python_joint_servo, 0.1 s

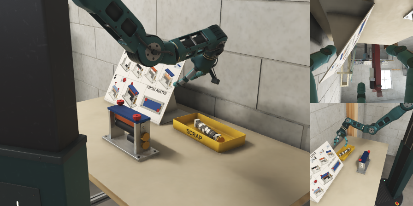R joints 42 36 64 39 -76 -154, 571 -194 223, 31 76 -57, -70 59 40, 108, tips 0 -63 153, 54 31 153, -54 31 153. Torso joints 810. Base. Camera -688 -453 552, 91 26 -33, 28 -96 0
arm.servo_j([0.727, 0.629, 1.125, 0.679, -1.320, -2.683])
arm.gripper.move(0.108)
arm.move_thumb(0.000, -0.063, 0.153)
arm.move_index(0.054, 0.031, 0.153)
arm.move_middle(-0.054, 0.031, 0.153)
torso.move(0.810)
base.move(0.000, 0.000, 0.000)

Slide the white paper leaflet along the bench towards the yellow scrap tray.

arm.servo_j([0.806, 0.577, 1.312, 0.700, -1.482, -2.657])
arm.gripper.move(0.139)
arm.move_thumb(0.000, -0.081, 0.153)
arm.move_index(0.070, 0.040, 0.153)
arm.move_middle(-0.070, 0.040, 0.153)
